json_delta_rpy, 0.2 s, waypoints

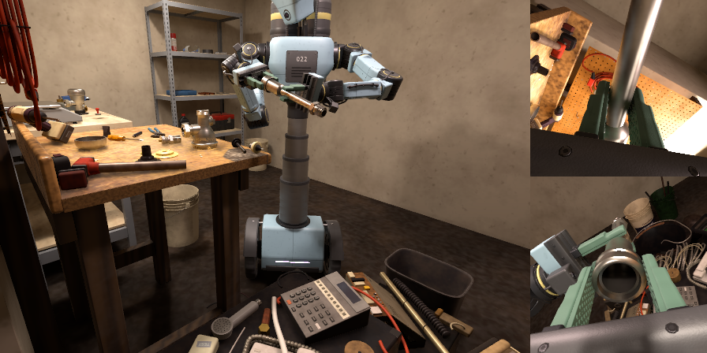R 554 -132 1133, 74 63 -25, 57 -78 -27, 48. L 628 -75 1104, 64 -77 -1, 21 17 96, 20. Camera 1536 -90 1154, -95 -4 -32, -5 100 1

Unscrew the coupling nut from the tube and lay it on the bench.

{"right": {"rotation": {"roll": -8.4, "pitch": -6.6, "yaw": 3.0}, "grip": 0.35}, "left": {"position": {"x": -0.5, "y": 0.0, "z": 1.4}, "rotation": {"roll": -0.2, "pitch": 0.0, "yaw": -0.1}, "grip": 0.00}}
